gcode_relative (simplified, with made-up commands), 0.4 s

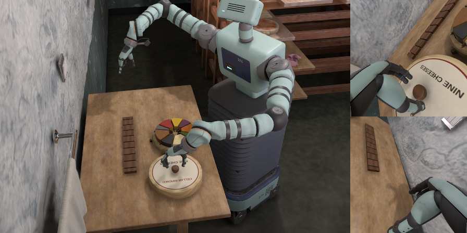R 517 -370 195, 0 0 -100, 98 17 0, 53, tips 12 -6 104, 13 84 105, 5 36 62. L 677 234 104, 0 0 -100, -78 63 0, 49, tips 13 -8 105, 20 -71 106, 5 -70 105. Base. Camera 1239 998 1098, -47 -63 -62, -79 61 -2

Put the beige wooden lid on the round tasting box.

T1 G91 G1 X0.2 Y-0.1 Z0.4 A0.0 B0.0 C0.0 S53.6
T2 G91 G1 X0.1 Y-0.5 Z-10.6 A0.0 B0.0 C0.0 S40.4
T2 M100 (thumb) 0.3 -5.3 0.0
T2 M100 (index) 0.0 4.9 0.0
T2 M100 (middle) 0.0 5.3 -0.4
